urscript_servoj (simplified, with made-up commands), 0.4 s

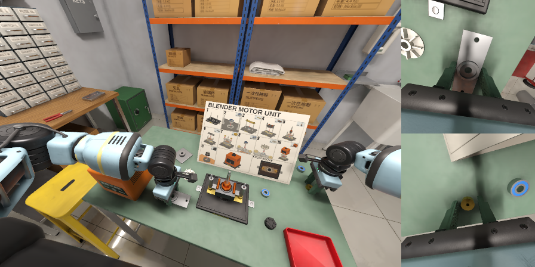R joints 110 50 -106 79 91 -69 -55, 559 -375 817, 0 1 -100, 99 -11 0, 38. L joints 108 43 -105 119 76 -76 -17, 403 172 829, -1 0 -100, -99 10 1, 48. Torso joints 426. Base. Head 12 40. Camera 187 17 1345, 75 15 -64, 20 -98 0
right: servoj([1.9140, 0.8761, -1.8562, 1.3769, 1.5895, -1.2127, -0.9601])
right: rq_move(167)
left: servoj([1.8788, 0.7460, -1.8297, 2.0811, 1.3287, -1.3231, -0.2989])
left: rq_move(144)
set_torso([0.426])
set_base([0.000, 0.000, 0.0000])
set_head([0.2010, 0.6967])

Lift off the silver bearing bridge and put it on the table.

right: servoj([1.9130, 0.8759, -1.8563, 1.3759, 1.5897, -1.2121, -0.9606])
left: servoj([1.8708, 0.7409, -1.8372, 2.0756, 1.3172, -1.3179, -0.2956])
left: rq_move(168)
set_base([0.000, 0.000, 0.0001])
